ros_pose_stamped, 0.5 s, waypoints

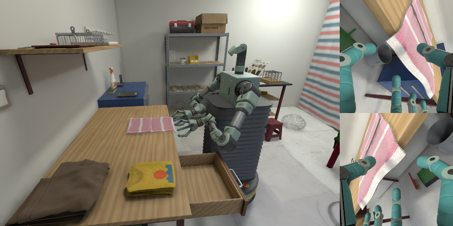R 489 -71 769, 94 10 -34, -33 -4 -94, 77, tips 0 -47 146, 40 23 147, -40 24 147. L 488 104 771, 94 -9 -34, 34 -3 94, 77, tips 0 47 147, 40 -23 146, -41 -23 147. Base. Camera 648 1193 1379, -8 -92 -39, -100 10 -1
right_pose: {position: {x: 0.4889, y: -0.0710, z: 0.7686}, orientation: {x: -0.609, y: 0.546, z: -0.385, w: 0.429}}
right_gripper: {position: 0.0771}
right_thumb: {thumb_x: 0.0000, thumb_y: -0.0468, thumb_z: 0.1465}
right_index: {index_x: 0.0401, index_y: 0.0234, index_z: 0.1467}
right_middle: {middle_x: -0.0401, middle_y: 0.0235, middle_z: 0.1467}
left_pose: {position: {x: 0.4882, y: 0.1042, z: 0.7709}, orientation: {x: 0.605, y: 0.553, z: 0.385, w: 0.425}}
left_gripper: {position: 0.0772}
left_thumb: {thumb_x: 0.0000, thumb_y: 0.0468, thumb_z: 0.1466}
left_index: {index_x: 0.0401, index_y: -0.0231, index_z: 0.1463}
left_middle: {middle_x: -0.0405, middle_y: -0.0234, middle_z: 0.1467}
base: {forward: 0.0000, left: 0.0000, turn_left: 0.000}

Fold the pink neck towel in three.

right_pose: {position: {x: 0.5199, y: -0.0707, z: 0.7614}, orientation: {x: -0.601, y: 0.539, z: -0.394, w: 0.440}}
right_gripper: {position: 0.0777}
right_thumb: {thumb_x: 0.0000, thumb_y: -0.0465, thumb_z: 0.1465}
right_index: {index_x: 0.0404, index_y: 0.0237, index_z: 0.1467}
right_middle: {middle_x: -0.0404, middle_y: 0.0238, middle_z: 0.1467}
left_pose: {position: {x: 0.5186, y: 0.1052, z: 0.7626}, orientation: {x: 0.599, y: 0.546, z: 0.395, w: 0.433}}
left_gripper: {position: 0.0773}
left_thumb: {thumb_x: 0.0000, thumb_y: 0.0466, thumb_z: 0.1467}
left_index: {index_x: 0.0404, index_y: -0.0233, index_z: 0.1464}
left_middle: {middle_x: -0.0402, middle_y: -0.0231, middle_z: 0.1467}
